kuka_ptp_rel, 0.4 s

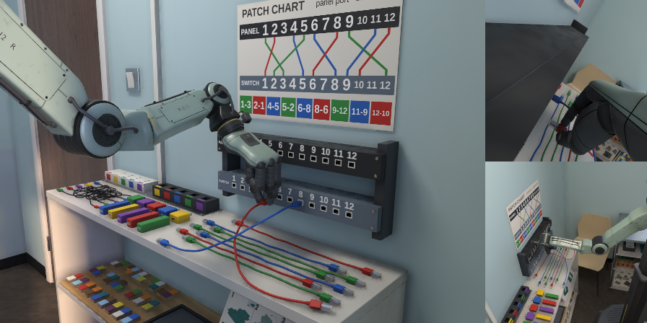R joints -81 38 64 -40 -100 93, 312 614 128, 6 8 -99, 95 -30 3, 2, tips 20 41 148, 21 70 150, 8 54 78, -13 51 69. Torso joints 701. Base. Camera 698 -254 411, -45 87 -20, 89 45 0

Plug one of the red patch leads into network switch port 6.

PTP_REL {A1 -0.05, A2 4.43, A3 -8.34, A4 -0.50, A5 1.55, A6 0.26}
GRIP(0.0)
